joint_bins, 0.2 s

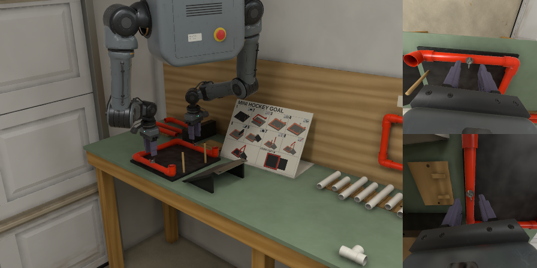R joints 11 10 -14 71 -48 -74 32, 441 -191 97, 0 0 -100, -46 89 0, 41. L joints 2 7 -28 83 -39 -79 -12, 360 76 98, 1 0 -100, 98 19 0, 41. Torso joints 768. Base. Camera -1390 665 873, 84 -41 -36, -45 -89 -4

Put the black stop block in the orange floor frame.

122 120 148 140 126 113 143 152 113 128 146 154 128 116 139 112 128 128 128 128
